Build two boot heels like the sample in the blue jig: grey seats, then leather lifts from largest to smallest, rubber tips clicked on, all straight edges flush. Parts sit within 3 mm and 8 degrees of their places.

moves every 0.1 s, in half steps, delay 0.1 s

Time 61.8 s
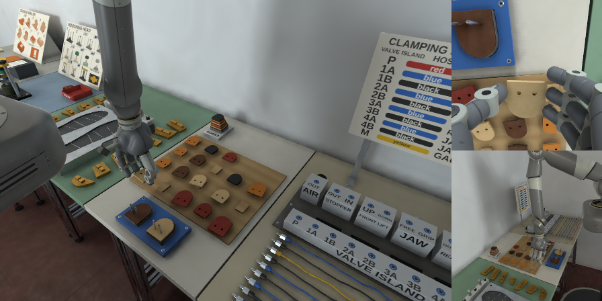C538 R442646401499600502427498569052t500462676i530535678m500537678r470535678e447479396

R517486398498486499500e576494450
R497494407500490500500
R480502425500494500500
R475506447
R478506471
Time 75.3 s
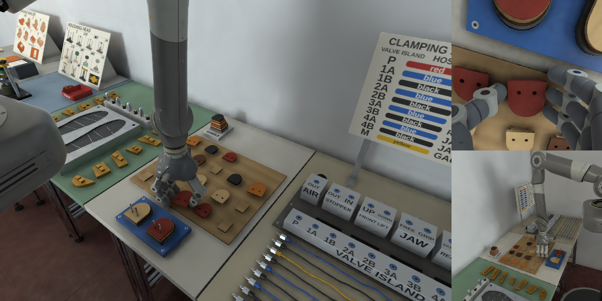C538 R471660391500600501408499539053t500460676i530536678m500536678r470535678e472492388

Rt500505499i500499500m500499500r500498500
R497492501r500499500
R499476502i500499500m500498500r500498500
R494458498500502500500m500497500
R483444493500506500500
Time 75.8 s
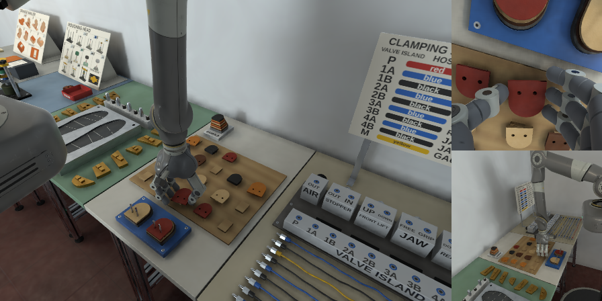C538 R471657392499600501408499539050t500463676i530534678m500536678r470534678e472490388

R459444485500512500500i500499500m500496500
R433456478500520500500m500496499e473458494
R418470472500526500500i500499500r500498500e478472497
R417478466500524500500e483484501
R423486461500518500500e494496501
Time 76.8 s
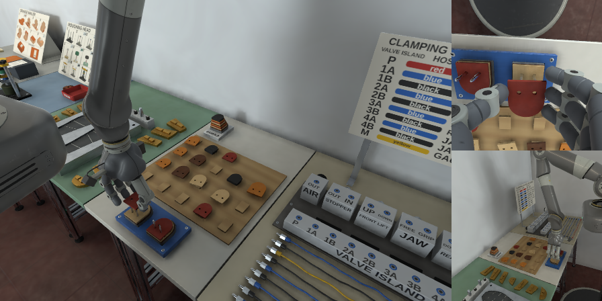C538 R441644375500600501420500560049t500463676i530532678m500535678r470534678e467480386

hold
hold
hold
hold
R497502501502504501500
R497506501
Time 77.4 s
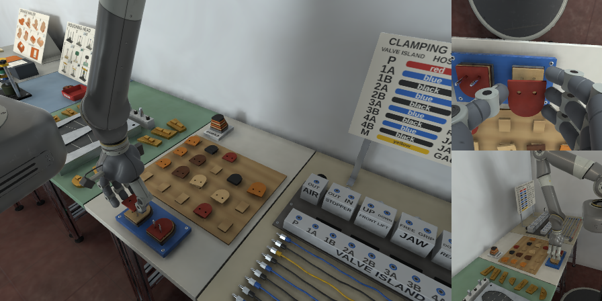C538 R441644375500600501420499560049t500463676i530532678m500535678r470534678e467481386

R498512499501502503500
R500518500
R500524500
R500532500
R500534500
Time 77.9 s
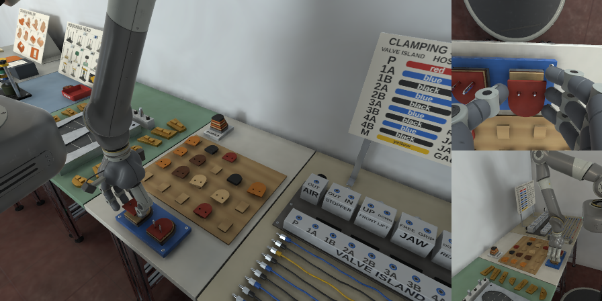C538 R440649375499600502421498562049t500463676i530532678m500535678r470534678e471486386

R500532500
R500520500
R500506500
hold
hold
Rm500497500
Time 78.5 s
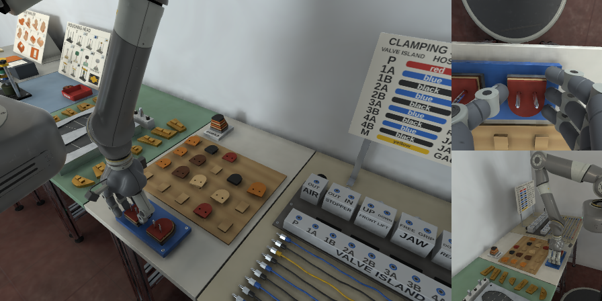C538 R440655375499600502421498561049t500463676i530532678m500535678r470534678e473493388

Rt500501500m500499500r500499500
Rt500499500i500501500m500501500r500501500
Rt500498500i500503500m500502500r500502500
Rt500496500i500504500m500504500r500504500
hold
Rt500498500i500504500m500501500r500504500
hold
R500496500
R500480500e499478490
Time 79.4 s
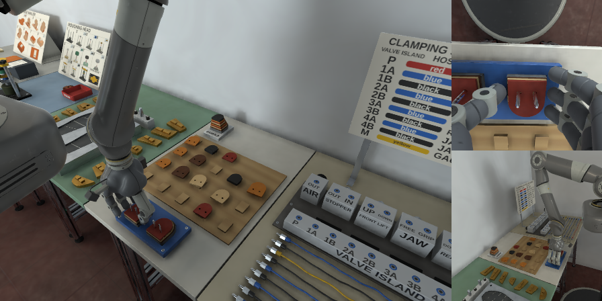C538 R440655375499600502421498561056t500459676i530538678m500539678r470538678e473493388

R504460501i500501500
R521444504
R543442511500498500500
R571466520500496500500
R595494527498494499500
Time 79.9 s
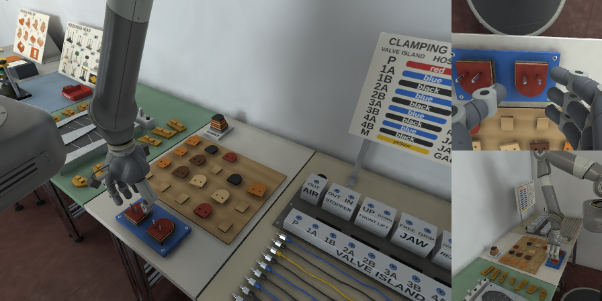C538 R445644376499600502421498561056t500459676i530539678m500539678r470539678e470479383

R608506533498494499500
R607506535500494500500
R604504531500494500500
R607504530498494499500
R606506532498494499500
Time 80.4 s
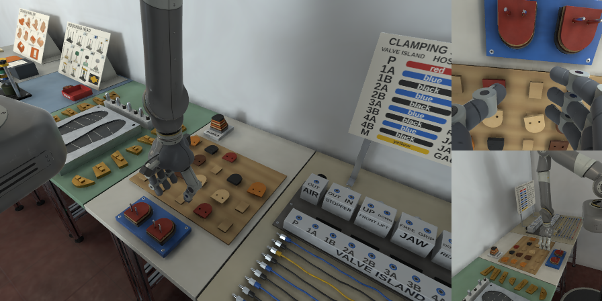C538 R473644385499600502417498556056t500459676i530539678m500539678r470539678e473476377

R605506533
R606504532500496500500e520526499
R607504530500494500500e519528500
R605508533499494497500e524536499
R602516531499494497500e529544500
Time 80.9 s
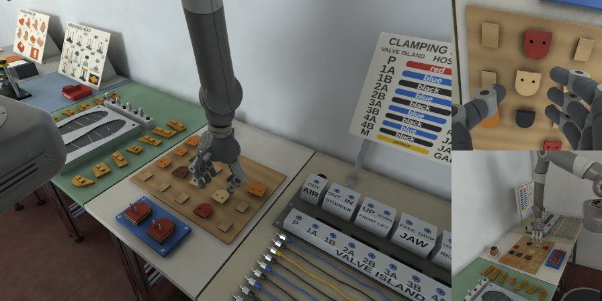C538 R502645394498600501415498552056t500459676i530539678m500539678r470539678e478482376

R595524527e528552502
R583530524
R563528518
R542520513
R520510506
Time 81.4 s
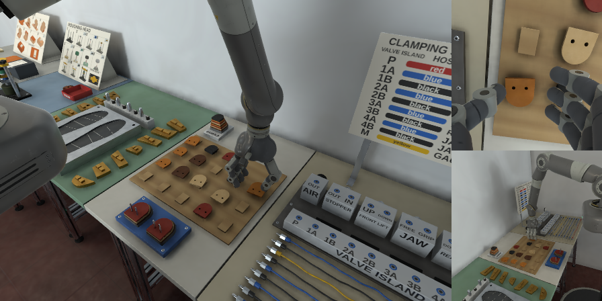C538 R526652401499600500413499550056t500459676i530539678m500539678r470539678e486496377

R505502503
hold
hold
R500514500
R500530500
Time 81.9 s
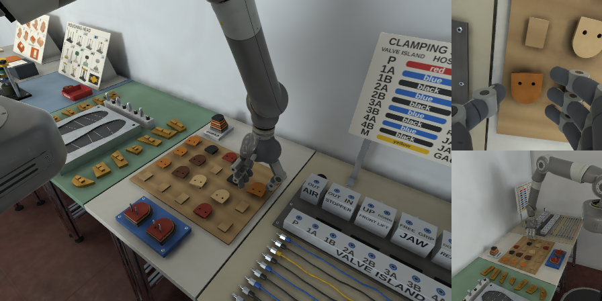C538 R529653402499600500413499550056t500459676i530539678m500539678r470539678e486498377

R500536500
R502530501
R498518499
hold
R501500498
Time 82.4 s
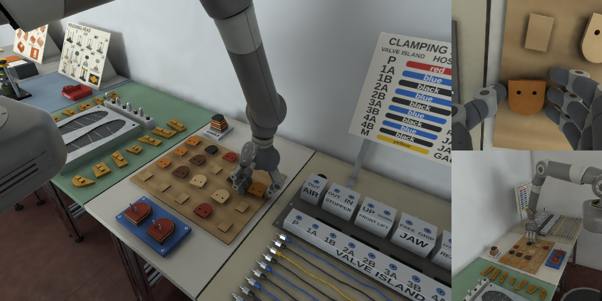C538 R529660402499600500413499550056t500459676i530539678m500538678r470539678e488505377

Rm500501500
Rt500504500i500496500m500496500r500496500
Rt500505500i500495500m500495500r500495500
Rm500495500r500495500
Rt500501500i500501500m500499500r500499500
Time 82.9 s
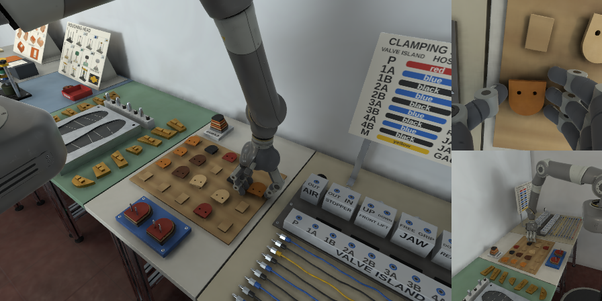C538 R529660402499600501413499550050t500462676i530535678m500535678r470536678e488504377

Rt500502500i500501500m500499500r500499500
Rt500503500i500499500
R499498502t500504500m500498500r500498500
R499480502t500504499
R497460498t500504499i500498500m500496499r500498499
R476446486i500498500m500495499r500498499
R452446475500502500500
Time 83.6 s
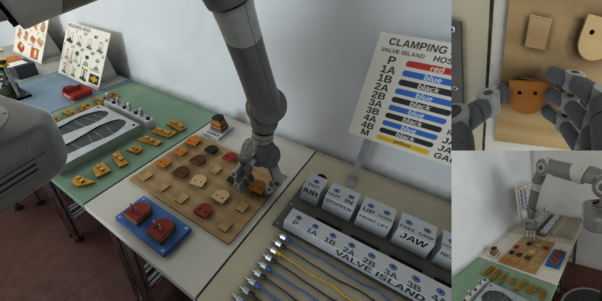C538 R529656402499600500413499550048t500464676i530534678m500536679r470533678e487500377

R428462464500504500500r500499500
R410480455500506500500
R402490452500506500500
R402490452499506502500
R402490449499506502500
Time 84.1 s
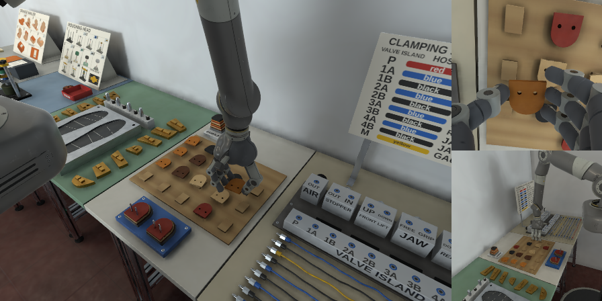C538 R508647391500600501415500553047t500465676i530532678m500535678r470532678e482484374

R402490449500506500500
R401490451499506502500
R403490450499506502500
R405490452499504502500e501486488
R406492450499504502500e507494486
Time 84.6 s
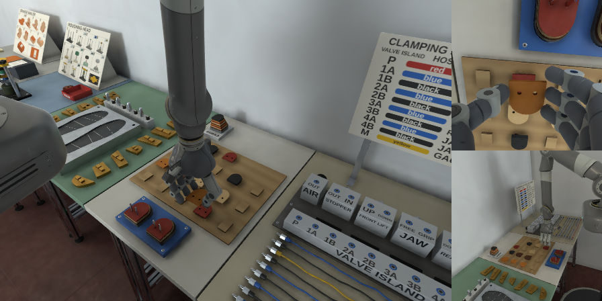C538 R481644377500600501418500558047t500465676i530532678m500535678r470532678e478476372

R418498443500504500500e516506487
R432504443e523518487
R450506452501502503500e526522486
R470506466e520522487
R484504480e512512493
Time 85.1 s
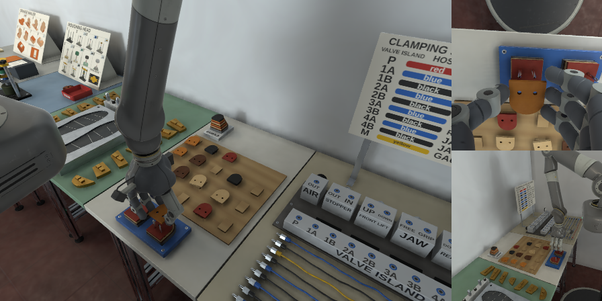C538 R461644363500600501420499560047t500465676i530532678m500535678r470532678e483478368

Re504506498
hold
hold
hold
R502502497505500496500
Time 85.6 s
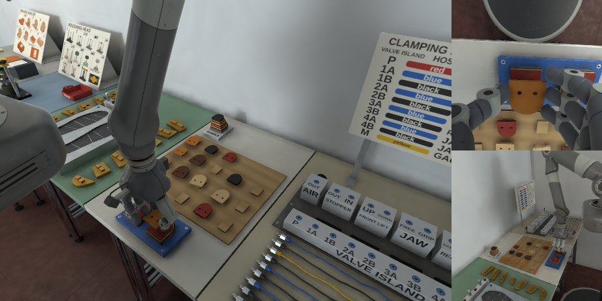C538 R459644360499600501420499561047t500465676i530532678m500535678r470532678e484480367

R502502497509500494500
R501504496508500496500
R500506500
R499510502
R499516502
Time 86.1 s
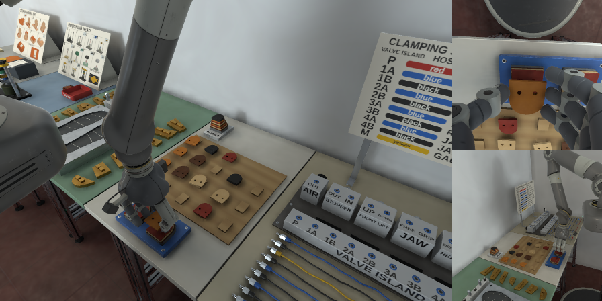C538 R459645360503600506420499560047t500465676i530532678m500535678r470532678e488483364

R500522500
R501526498
R500528500e514536500
R500528500
R500516500
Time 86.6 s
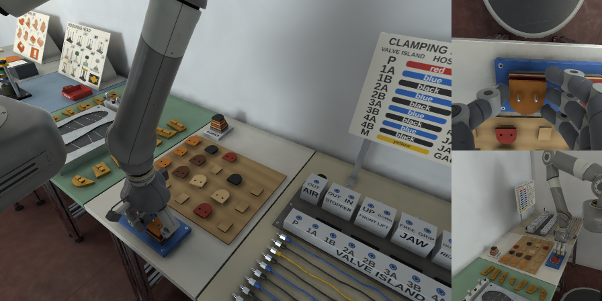C538 R459652360503600506420499560047t500465676i530532678m500535678r470532678e491490365

hold
hold
Rt500502500m500496499
Rt500501500m500499500
Rt500499500i500501500m500501500r500501500
Rt500498500i500503500m500503500r500503500
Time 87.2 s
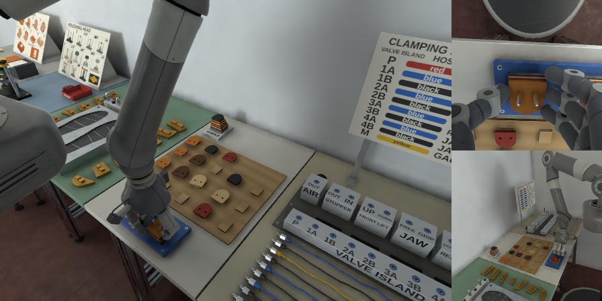C538 R459654360503600506420499560048t500464676i530532678m500535678r470532678e492493366

Rt500496500i500504500m500504500r500504500
Rt500496500i500505500m500504500r500505500
Ri500504500m500502500r500504500
Ri500503500
R500498500r500502500
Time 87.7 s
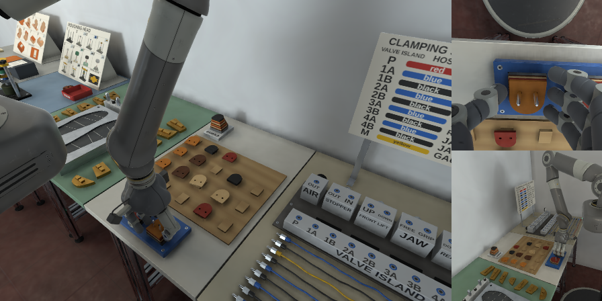C538 R459654360503600506420499560056t500461676i530537678m500539678r470537678e492493366

R505480503t500499500
R509462511t500499500
R514450533500498500500
R516450559499496502500
R516470585497496501500
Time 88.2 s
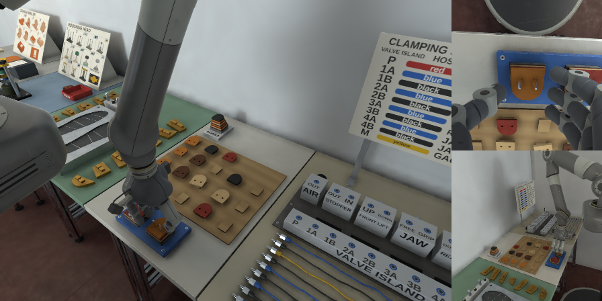C538 R461646363503600506420498560057t500459676i530538678m500539678r470539678e487483366

R513494604497494501500
R512504613497492501500
R510506612497492501500
R510504612499492502500
R510504612499492502500
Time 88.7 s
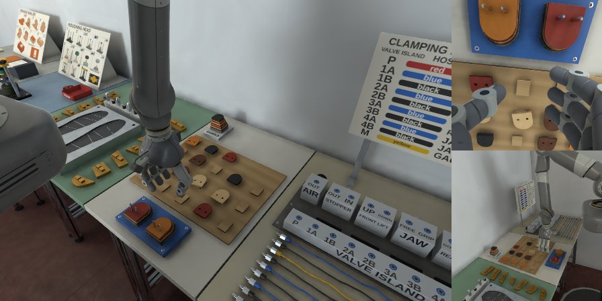C538 R464643391501600504416499555057t500459676i530538678m500539678r470539678e466476383

R511504610499492502500
R511504610498492499500e431524553
R511504610498494499500e433530551
R510504612499494502500e443536546
R512504613499492502500
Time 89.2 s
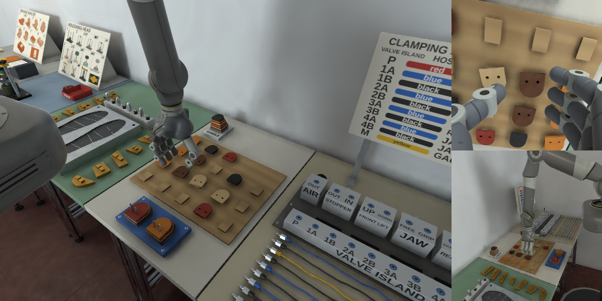C538 R467645422500600502413499549057t500459676i530539678m500539678r470539678e448481397

R513506611500492500500
R511510610500494500500
R510516608500494500500
R511524599
R512530587
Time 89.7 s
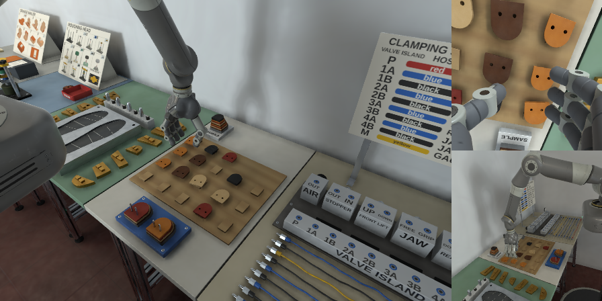C538 R469647453498600500410499543057t500459676i530539678m500539678r470539678e439496407

R509526566
R506518545
R503508524
hold
hold
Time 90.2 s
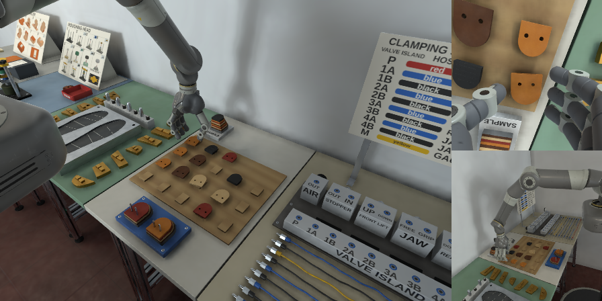C538 R471653469499600500410499543057t500459676i530539678m500539678r470539678e438511411

R501500498
hold
hold
R500514500
R500528500e497528505
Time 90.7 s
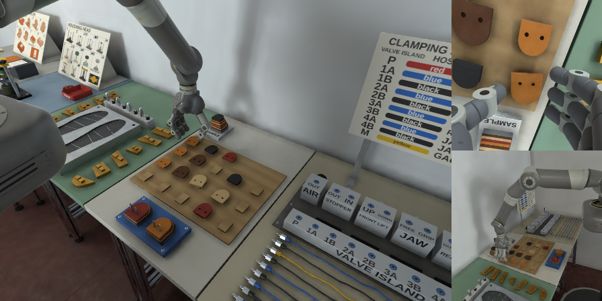C538 R471653469499600501409499543057t500459676i530539678m500539678r470539678e438511411

R502536501
R500532500
R501518498
hold
hold
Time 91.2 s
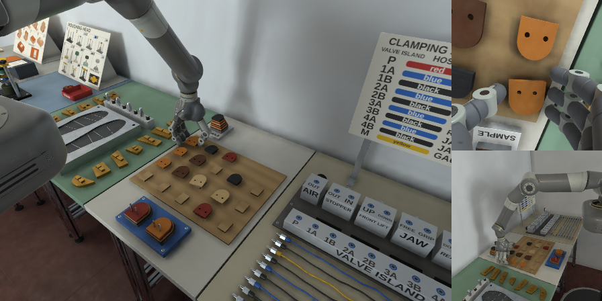C538 R472660469499600501410499543057t500459676i530539678m500539678r470539678e438518412

Rt500504500i500496500m500495499r500496500
Rt500505500i500495500
Rm500495500r500496500
Rt500505500i500496500m500496500r500496500
Rt500502500i500499500m500499500r500499500
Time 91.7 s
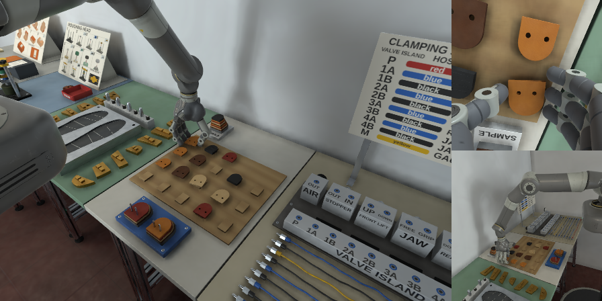C538 R472660469499600501410499543049t500463676i530534678m500535678r470535678e438517412

Rt500503500i500499500m500499500r500499500
R500498500t500503499
R500482500t500504499i500499500m500497500r500499500
R499464497
R494448479500502500500m500496499
R487444455500504500500i500499500r500499500
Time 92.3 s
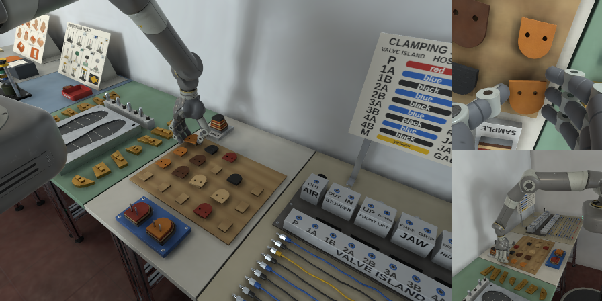C538 R471656469499600501410499543048t500464675i530533678m500535678r470533678e438513411

R479460431500506500500
R473482410499506502500
R472492400499506502500e500440481
R472492400498506499500e502444479
R471492399498508499500e508450477
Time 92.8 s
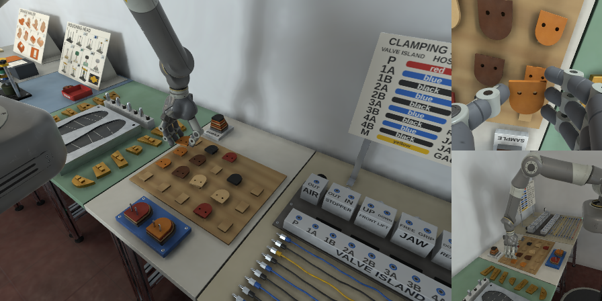C538 R466647449499600502412498547047t500464675i530532678m500535678r470533678e437493407

R471492399499508502500
R472492400499506502500
R472492400498506499500
R470492401498508499500
R470492401499506502500
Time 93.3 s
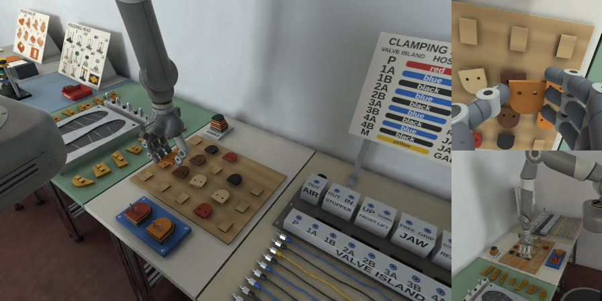C538 R458645421500600502415499553047t500464675i530532678m500535678r470533678e443481399

R472492400499506502500
R471494399499508502500
R468494400499506502500
R467494404497506501500e556500465
R464500416e554512473
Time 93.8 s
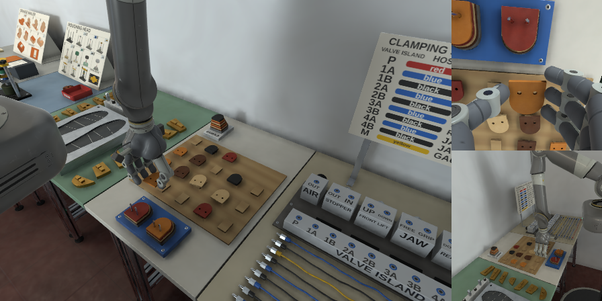C538 R450643393499600502419499558047t500464675i530532678m500535678r470533678e457475389

R462506427500502500500e544524484
R466508446
R474506466
R485504483
hold
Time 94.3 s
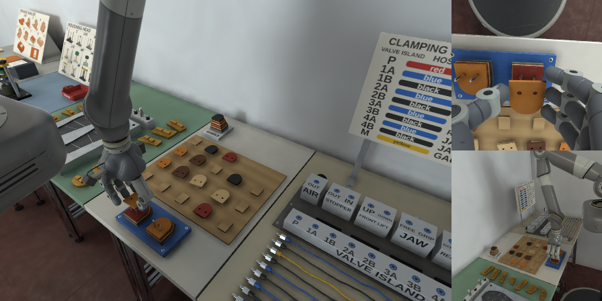C538 R441644375500600501420499560047t500464675i530532678m500535678r470533678e468480385

hold
hold
hold
R501504496506502499500
R499508494512504496500
R499512497
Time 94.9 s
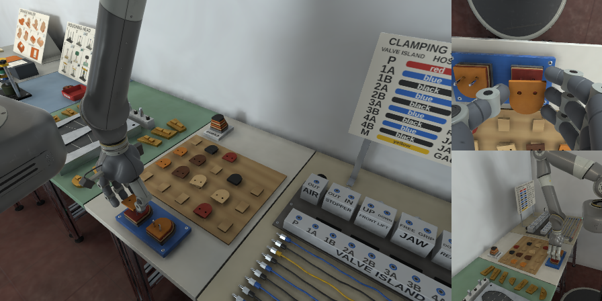C538 R441645375500600503420498560047t500464675i530532678m500535678r470533678e470482385

R500516500
R499522502503500499500
R500528500
R501530498499500502500
R500526500497500501500e506528509
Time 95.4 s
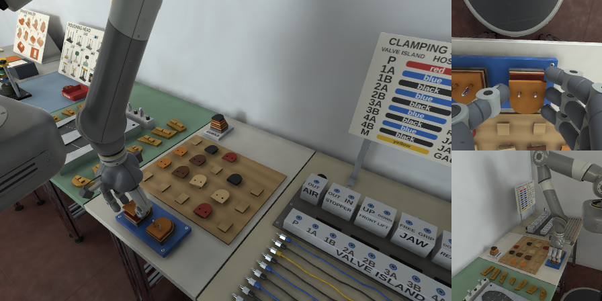C538 R440650374502600508421497561047t500464675i530532678m500535678r470533678e476490384

R499516502
hold
hold
Rt500502500
Rt500501500m500499500
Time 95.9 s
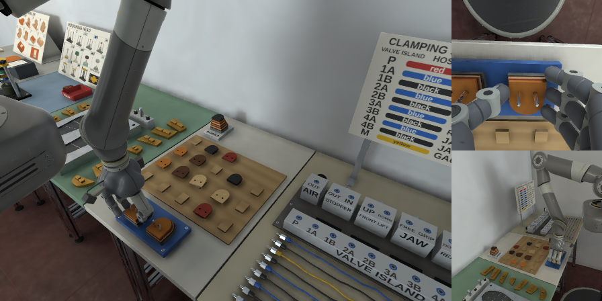C538 R440654374501600506421497561047t500464675i530532678m500535678r470533678e476494386

Rt500499500i500501500m500501500r500501500
Rt500498500i500503500m500502500r500503500
Rt500496500i500504500m500503500r500504500
Rt500497500m500503500
Ri500504500m500501500r500503500
hold
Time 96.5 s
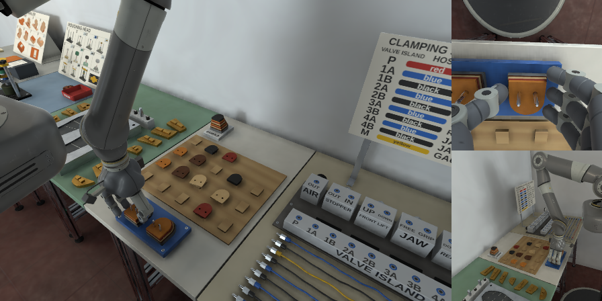C538 R440654374501600506421497561053t500461675i530535678m500538678r470536678e476494386

R502496501
R502482504t500499500
R505464511
R515450529499498502500
R524450547497496501500
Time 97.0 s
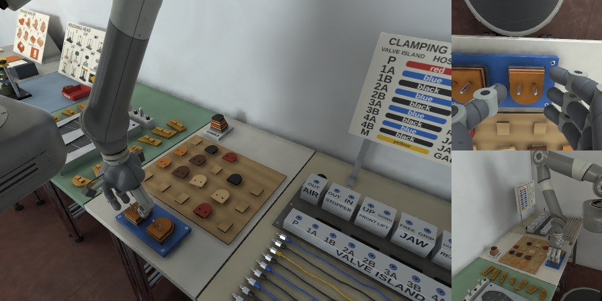C538 R441648376501600506421497561055t500460675i530538678m500538678r470537678e474489385

R537472570497494501500
R545496587496492499500
R550508595494490501500
R549510597496488502500
R549510592497490501500
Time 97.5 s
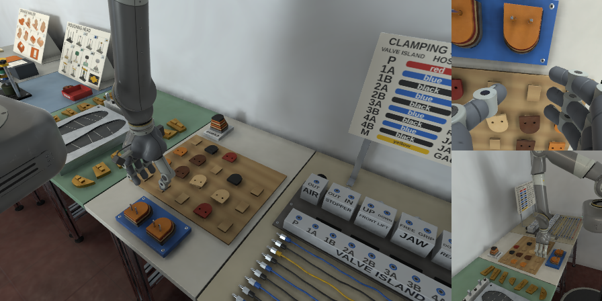C538 R453644398500600503417498555055t500460675i530538678m500538678r470537678e458476389

R550514591496492499500
R543524584497492501500
R536532572e480546534
R529532550e484542528
R518524531501498498500e496532517
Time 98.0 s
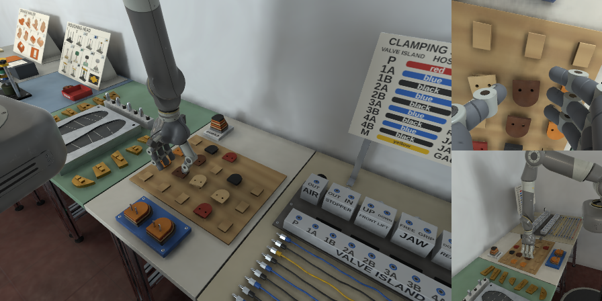C538 R464651420499600500413499550055t500460675i530538678m500538678r470537678e448485399

R507512514e503516507
R504504505501500498500e502504501
hold
hold
R498514499
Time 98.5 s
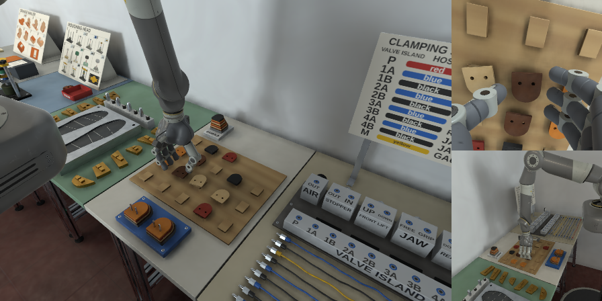C538 R466653423499600501413499549055t500460675i530538678m500538678r470537678e448489402

R498530499
R498536499
R500530500
R500516500
R500504500
